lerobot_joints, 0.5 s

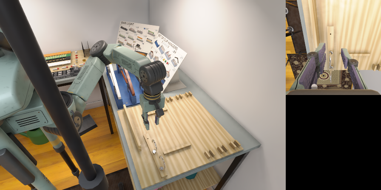R joints -51 113 67 122 59 96 16, 566 -106 159, 0 1 -100, 100 -5 0, 36. Torso joints 602. Base. Camera 376 -520 681, 27 73 -63, 93 -37 -3
{"j1.pos": -51.0, "j2.pos": 112.9, "j3.pos": 67.5, "j4.pos": 121.9, "j5.pos": 58.8, "j6.pos": 95.7, "j7.pos": 15.8, "grip.pos": 30, "t1.pos": 601.8, "forward.pos": 0.0, "left.pos": 0.0, "turn_left.pos": 0.0}

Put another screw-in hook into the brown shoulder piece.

{"j1.pos": -40.2, "j2.pos": 110.7, "j3.pos": 70.3, "j4.pos": 122.6, "j5.pos": 62.2, "j6.pos": 94.1, "j7.pos": 5.3, "grip.pos": 30, "t1.pos": 602.6, "forward.pos": 0.0, "left.pos": -0.1, "turn_left.pos": 0.0}
